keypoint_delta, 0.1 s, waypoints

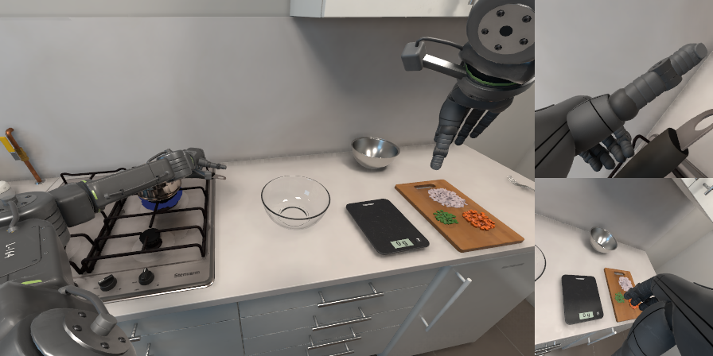R 260 169 320, 0 100 0, 57 0 82, 81, tips 13 -10 103, 18 89 104, 3 90 105, -11 90 102, -24 88 86. L -225 431 680, -7 88 47, -9 47 -88, 4, tips 104 -16 34, 16 -31 92, 5 -34 94, -9 -34 91, -22 -38 87. Camera 569, 0 57 82, 100 0 0

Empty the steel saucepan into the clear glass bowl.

R500500500500500500500500500 L500544494500502495501498503t500500500m500500500r500500501l504499500
